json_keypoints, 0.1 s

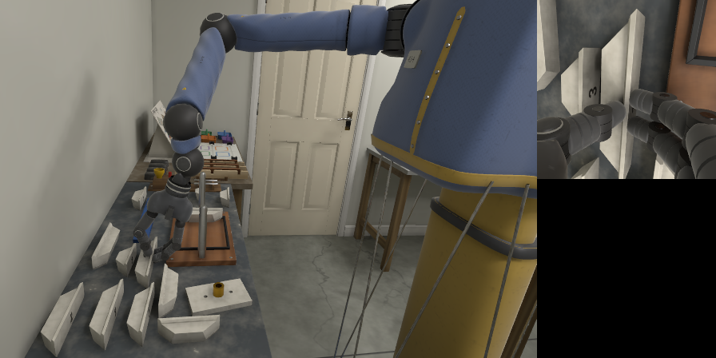R 763 -104 51, 33 0 -95, -95 1 -33, 1, tips 0 -12 176, 15 12 178, -15 11 178. Camera 671 725 551, -22 -92 -33, -97 20 9
{"arm": {"points": [723.5, -104.0, 164.1, 772.6, -104.5, 54.1, 752.7, -104.2, 47.3], "thumb": [0.0, -12.1, 176.2], "index": [15.2, 11.6, 177.8], "middle": [-15.2, 11.3, 178.0]}}

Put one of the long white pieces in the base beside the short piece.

{"arm": {"points": [722.2, -115.1, 164.7, 771.0, -115.6, 54.6, 751.7, -115.3, 47.9], "thumb": [0.0, -2.9, 172.7], "index": [15.2, 5.0, 175.4], "middle": [-15.2, 4.0, 175.5]}}
